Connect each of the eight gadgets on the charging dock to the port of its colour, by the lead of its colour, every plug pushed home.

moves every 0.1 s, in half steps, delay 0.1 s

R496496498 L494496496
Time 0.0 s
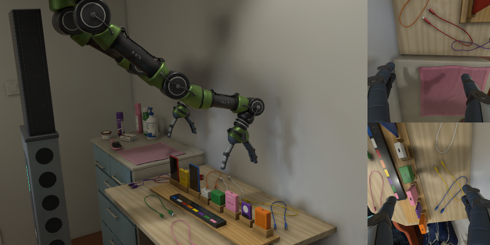C512 R548628634500600500590500543126t500425646i512574647m488574647e486543617 L490628767500600500410500457126t500575645i512426647m488426647e440531736

R492500508504508498500 L490502494498490498500
R487506523512520499500 L487512489496472494500
R482514545524536497500 L481526485495448488500
R477518563534552494500 L477536481491426482500
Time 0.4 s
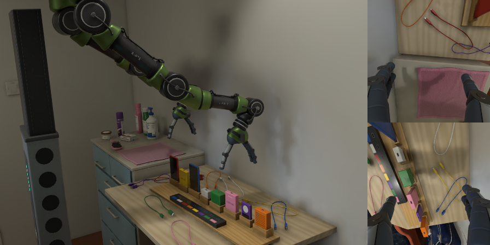C512 R547630638501600506594497534126t500425646i512574647m488574647e484545616 L490631766503600499417502445126t500575645i512426647m488426647e435537735

R472522575540562494500 L475536481489412477500
R468522580544566496500 L477532483487406475500
R468518582544568498500 L481526483487404475500
R468516580544570500500 L485520485485404473500
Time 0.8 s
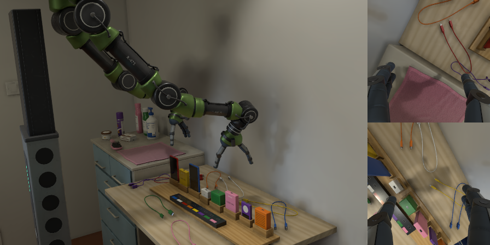C512 R543634652510596527599491496126t500425646i512574647m488574647e475554613 L487637763517598498457505410126t500575645i512426647m488426647e418553731

R468512574542568502500 L487512489485408471500
R471508565540562504500 L488504491487414471500
R473504553532550504500 L490500494491430476500
R480502537524538503500 L492498494495448482500
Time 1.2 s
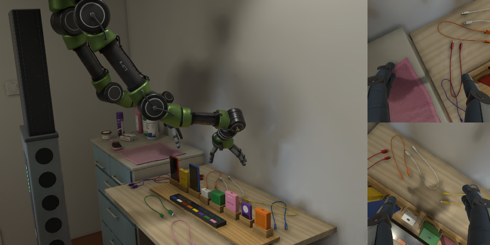C512 R538635664521589541591498458126t500425646i512574647m488574647e462562609 L485638762532595503508501400126t500575645i512426647m488426647e402564722

R489500523516524501500 L494498496497468488500
R493500512
R498500504504504500500 L498500500500494496500
hold
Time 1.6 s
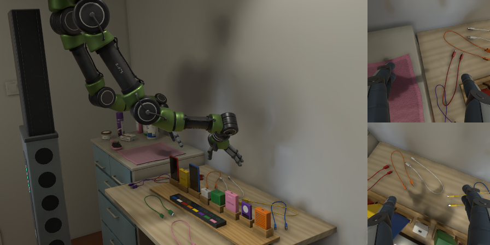C512 R537635667525586545586501449126t500425646i512574647m488574647e459564609 L485638761536593507522499402126t500575645i512426647m488426647e397567719

hold
hold
hold
hold
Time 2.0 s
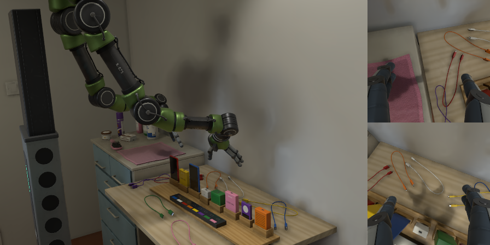C512 R537636667525586545586502449126t500425646i512574647m488574647e459564609 L485638761537593507522499403126t500575645i512426647m488426647e397567718

R496498498 L498498498
L498498498
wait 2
R498496500 B499499498
B495494488
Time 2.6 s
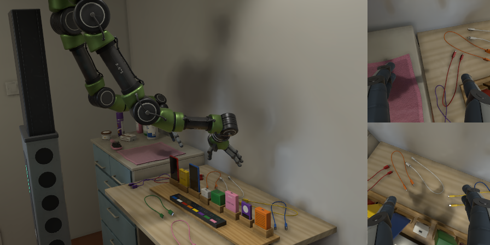C512 R537636667525586545586502449126t500425646i512574647m488574647e458564608 L485638761537593507522499402126t500575645i512426647m488426647e397567718

B488485470
B480477454
B476473444
B476473443
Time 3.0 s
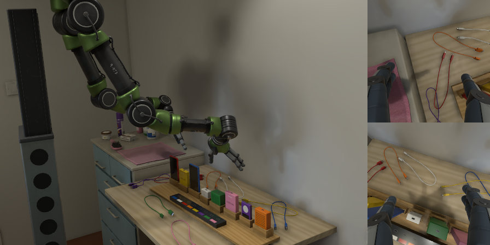C512 R537636643529586542581501441126t500425646i512574647m488574647e450564588 L494639742537593503512498401126t500575645i512426647m488426647e403567704

B479476451
B486483467
B494493486
L501506516
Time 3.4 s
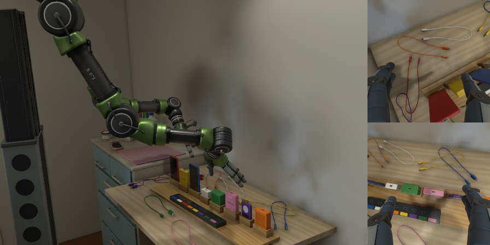C512 R532635609534585539573502431126t500425646i512574647m488574647e443564572 L502637713537593500500500400126t500575645i512426647m488426647e408567693

R502502512
hold
hold
hold
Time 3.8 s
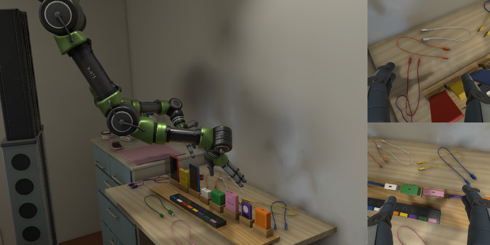C512 R533636613534586538573501431126t500425646i512574647m488574647e443564572 L503639717537593498500498400126t500575645i512426647m488426647e407567693

hold
hold
hold
hold
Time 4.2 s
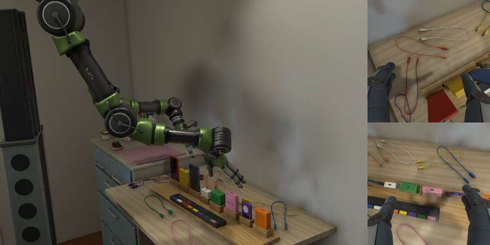C512 R532635611534586539573502431126t500425646i512574647m488574647e443564572 L502638714537593499500499400126t500575645i512426647m488426647e407567693

hold
hold
Lt500499500i500498499m500502500
Lt500493500i500485493m500506501
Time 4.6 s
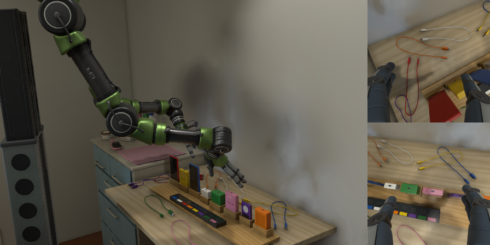C512 R532635612534586538573502431126t500425646i512574647m488574647e443564572 L502638715537593499500499400126t500575645i512426647m488426647e407567693

Lt500479504i500476486m500521505
Lt500465506i500477485m500526505
Lt500464503i500483488m500526504
Lt500472499m500525501
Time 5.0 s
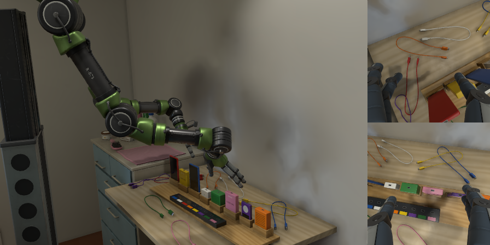C512 R532635611534586538573502431126t500425646i512574647m488574647e443564572 L502638715537593499500499400107t500549651i512403634m488448651e407567693

Lt500482496m500520499
Lt500488496m500515498
Lt500493497m500511497
Lm500508496
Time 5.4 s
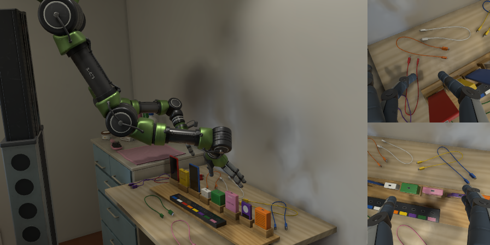C512 R532635612534586538573502431126t500425646i512574647m488574647e443564572 L502638715537593499500499400074t500524647i512397629m488471651e407567693

Lm500506496
Lm500504498
hold
hold
Rt500506500i500513494m500495500
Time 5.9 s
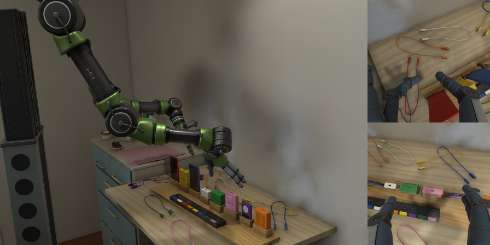C512 R532635612534586538573502431126t500425646i512574647m488574647e443564572 L502638715537593499500499400067t500522646i512397629m488479647e407567693

Rt500519504i500523487m500481505
Rt500534506i500523486m500474506
Rt500535503i500519486m500474504
Rt500528499m500475501
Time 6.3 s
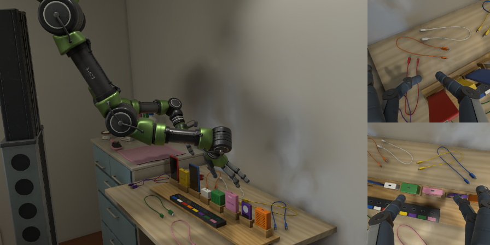C512 R532635612534586538573502431101t500455651i512598633m488550652e443564572 L502638715537593499500499400067t500522646i512397629m488479647e407567693

Rt500519496m500481499
Rt500514495m500485498
Rt500508497m500488497
Rm500490496
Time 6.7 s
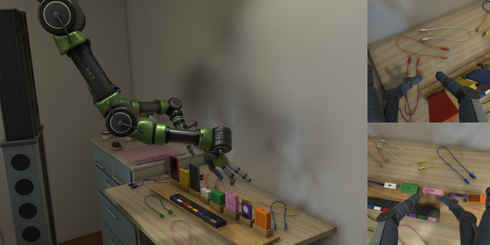C512 R532635612534586538573502431074t500475647i512603628m488531651e443564572 L502638715537593499500499400067t500522646i512397629m488479647e407567693

Rm500492497
Rm500496498
Rm500498499
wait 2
L503496471502512502500
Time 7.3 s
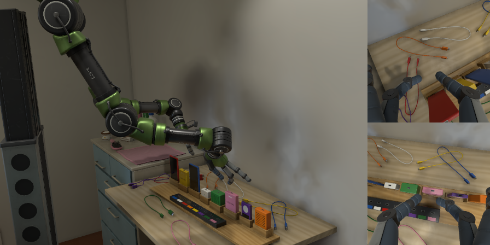C512 R532635612534586538573502431068t500477646i512603628m488521647e443564572 L502638715537593499500499400067t500522646i512397629m488479647e407567693

L510490439502526502500
L521482401506544501500
L529474375510558498500
L532466358513568496500
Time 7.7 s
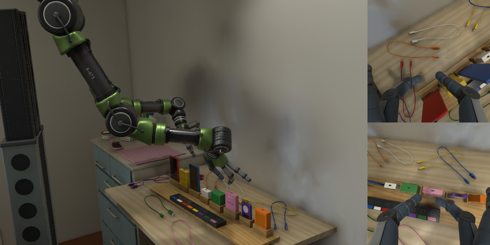C512 R532635612534586538573502431068t500477646i512603628m488521647e443564572 L505636701536593494479502402067t500522646i512397629m488479647e410566690

L533460354515572493500
L529458353517572491500
L523460352519574491500
L506470351519574491500
